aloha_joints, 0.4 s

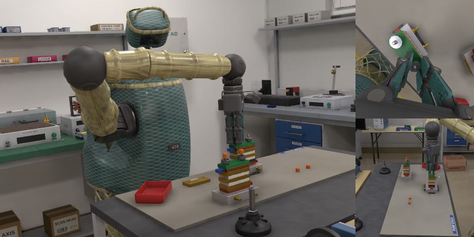R joints 120 34 81 121 -64 -85 -129, 542 -6 135, 0 0 -100, 55 -84 0, 19. Torso joints 406. Camera 1482 -972 410, -78 61 -15, 62 78 -6
[2.098, 0.587, 1.420, 2.119, -1.119, -1.476, -2.245, 0.17, 0.406]

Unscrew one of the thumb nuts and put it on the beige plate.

[2.098, 0.586, 1.418, 2.119, -1.111, -1.472, -2.232, 0.33, 0.406]
